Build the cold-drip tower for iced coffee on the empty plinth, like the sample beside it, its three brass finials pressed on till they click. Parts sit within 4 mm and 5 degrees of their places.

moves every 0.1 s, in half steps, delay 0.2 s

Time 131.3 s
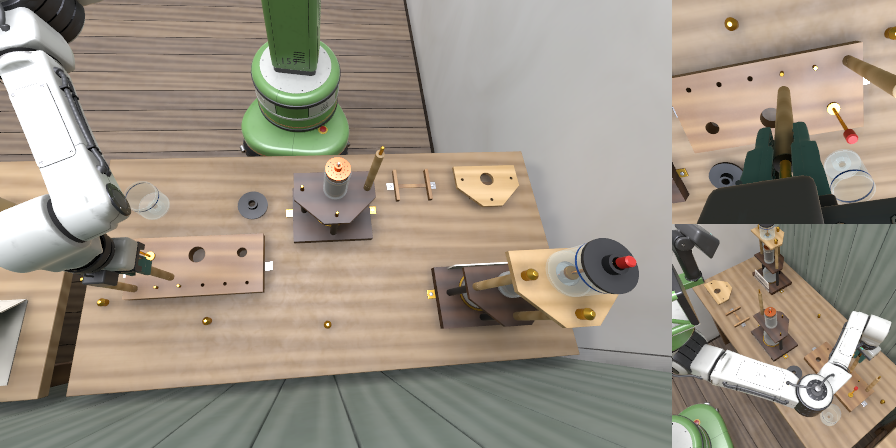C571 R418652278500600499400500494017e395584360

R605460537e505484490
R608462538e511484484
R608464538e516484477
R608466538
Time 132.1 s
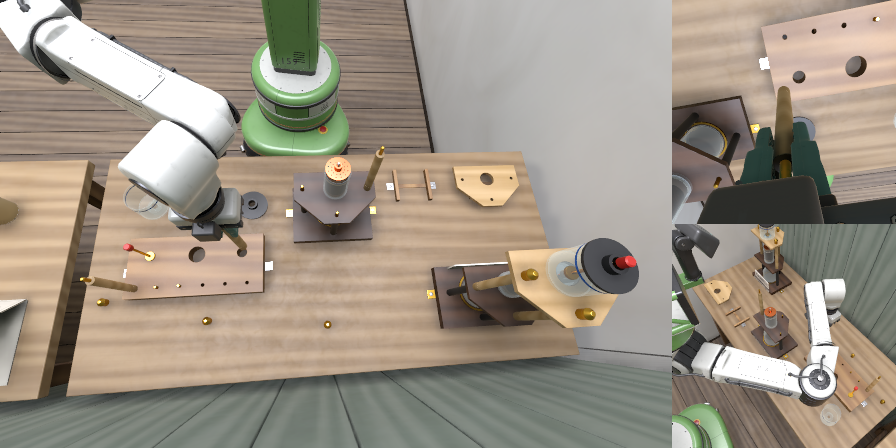C571 R463636293500600500400500494017e400580353

R608470538
R608472538
R608474538
R608476538500500500500e566484455
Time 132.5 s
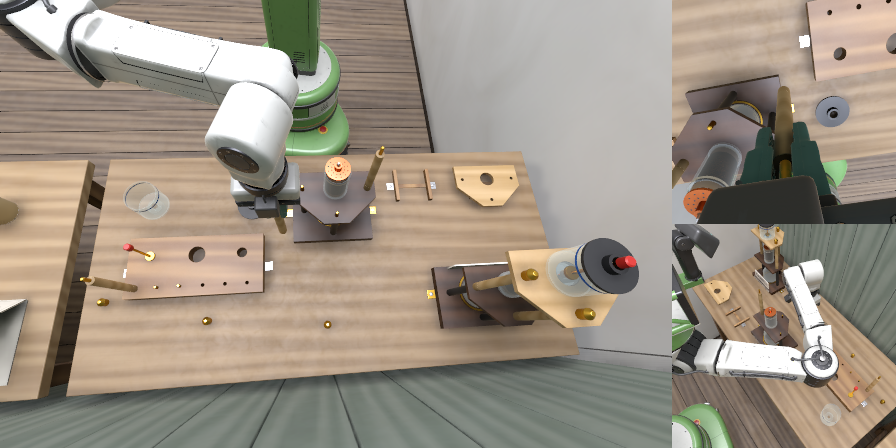C571 R482631300500600500400500494017e408577346

R603480538
R583492529
R558502520
R528506510
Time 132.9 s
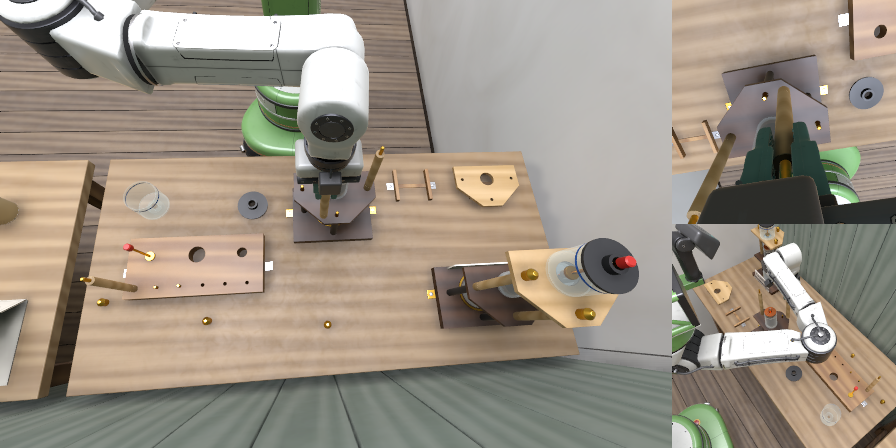C571 R504627308500600499400500494017e422574337

R510502505
hold
hold
hold
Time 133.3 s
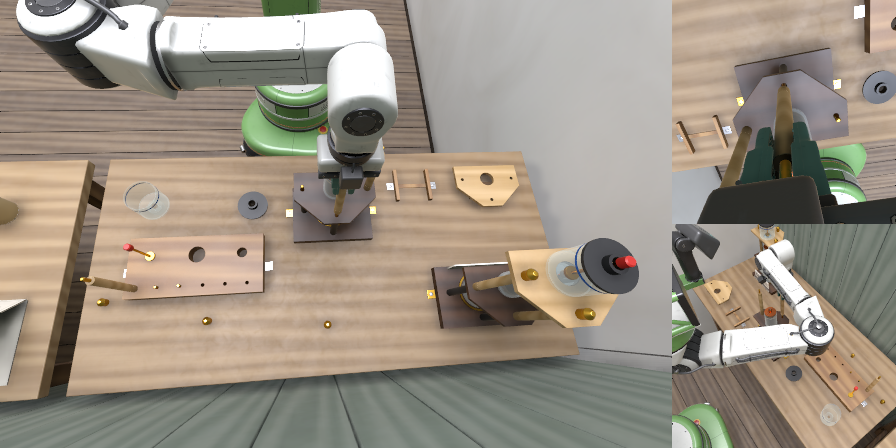C571 R510627310500600500400500494017e428575334

R498512501
R498526501
R500536500
R500534500
R500522500
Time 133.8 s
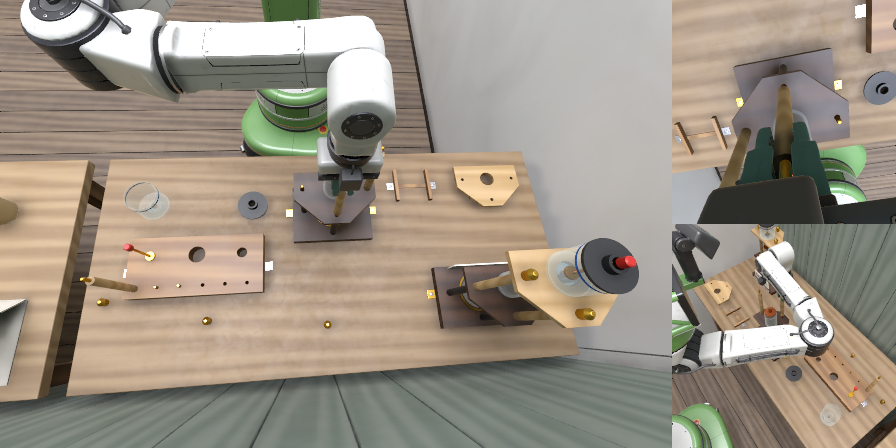C571 R510630310500600500400500494017e427577334

hold
hold
hold
R500500500500500500513
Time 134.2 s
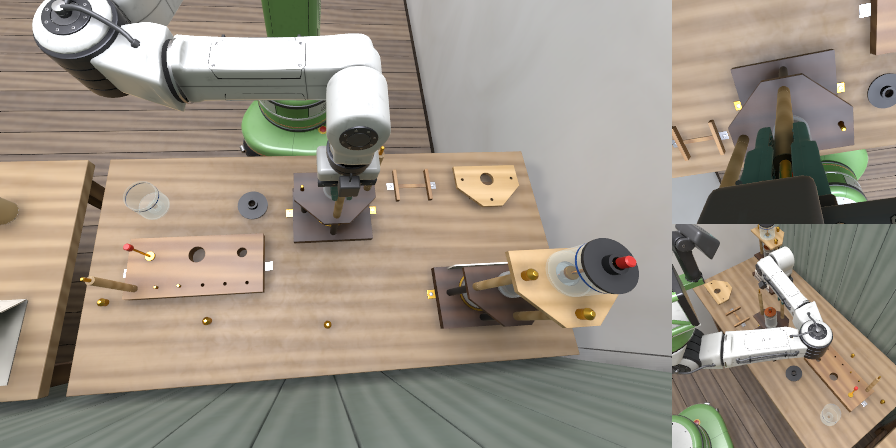C571 R510635310500600500400500494017e427580334

hold
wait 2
R500498500
hold
hold
